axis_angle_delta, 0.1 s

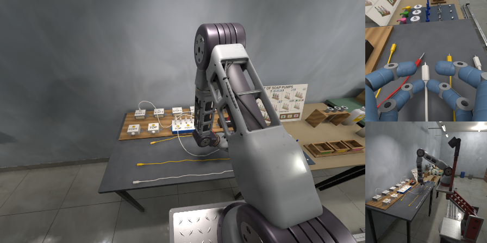R 618 -158 90, 12 -84 -53, -99 -8 -10, 22, tips 18 -19 131, 18 19 130, -18 7 144, -18 -10 145. Base. Head -6 45. Camera 231 182 692, 71 -7 -70, -10 -100 0

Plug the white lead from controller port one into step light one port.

position: 3.4 -1.2 1.8; rotation: 0.46 -0.80 -0.38 9.3; thumb: 0.0 0.0 0.0; index: 0.0 0.0 0.0; middle: 0.0 -1.7 -1.0; ring: 0.0 2.0 -1.1
base: 0.0 0.0 0.0
head: -0.1 0.0
